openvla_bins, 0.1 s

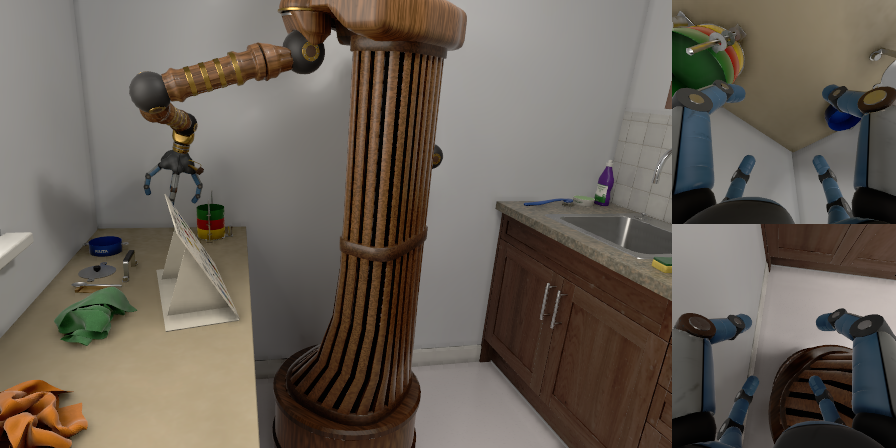R 220 198 2084, 50 77 39, -35 60 -72, 126, tips 0 -73 179, 73 0 179, 0 73 179, -73 0 179. L -627 -110 1786, -30 89 35, 27 42 -87, 146, tips 0 83 179, 83 0 179, 0 -83 179, -83 0 179. Base. Camera 1447, 5 -95 -30

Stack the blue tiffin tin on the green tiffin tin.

128 128 128 128 128 128 165 128 128 128 128 128 128 128 128 128 128 128 128 115 134 120 127 141 133 191 128 128 128 128 128 128 128 128 128 128 128 128 128 128 128
